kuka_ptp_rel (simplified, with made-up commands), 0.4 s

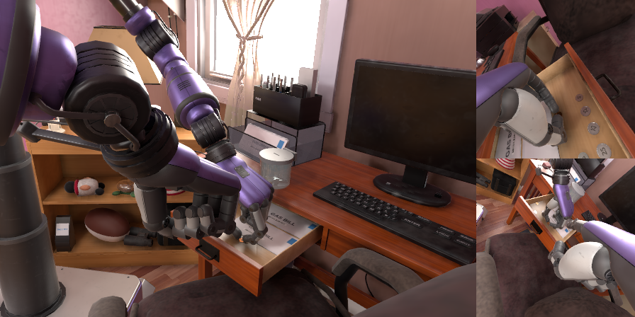R joints 51 59 -78 97 87 -41 -44, 658 -401 228, 4 -10 -99, 34 94 -8, 0, tips 57 136 165, 47 251 169, 9 70 112, -17 66 103, -39 66 96. L joints 41 11 -82 61 17 -31 44, 742 -22 6, 5 -3 -100, -84 54 -5, 0, tips 29 -64 195, 31 -100 197, 11 -78 113, -18 -73 101, -38 -72 91. Torso joints 696. Camera 792 -865 622, -8 92 -39, 99 11 4

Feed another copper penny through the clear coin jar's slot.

R: PTP_REL {A1 0.00, A2 -0.05, A3 0.00, A4 -0.08, A5 0.03, A6 -0.02, A7 -0.04}
R: GRIP(0.4)
L: PTP_REL {A1 0.34, A2 0.78, A3 0.21, A4 2.07, A5 0.36, A6 -1.42, A7 -0.09}
L: SET_thumb({thumb_x -0.9, thumb_y 0.0, thumb_z -0.3})
L: SET_index({index_x 0.8, index_y 0.2, index_z 0.8})
L: SET_middle({middle_x 0.0, middle_y 1.2, middle_z 3.3})
L: SET_ring({ring_x 0.4, ring_y -0.5, ring_z 2.3})
L: SET_little({little_x 0.5, little_y 1.1, little_z 3.6})
